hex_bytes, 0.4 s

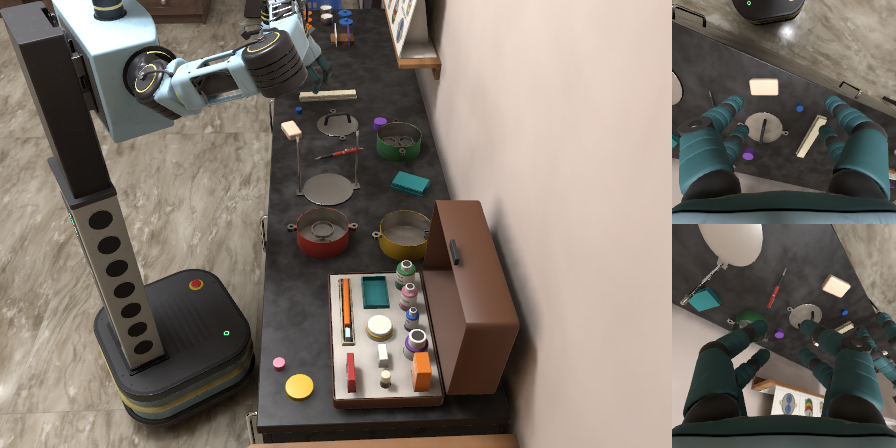R -55 764 1351, 23 94 25, -73 0 68, 33, tips 19 -24 131, 19 25 131, -19 25 131, -19 -24 131. L -160 826 1525, -1 100 0, -41 0 91, 83, tips 19 50 131, 19 -50 131, -19 -50 131, -19 50 131. Base. Camera 1013, 0 68 74, 100 0 0

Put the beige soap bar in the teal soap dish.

8007FB802800800800B3880080080080080080080080080080080080076B65FC4F800800800407800800800800800800800800800800800800800800800
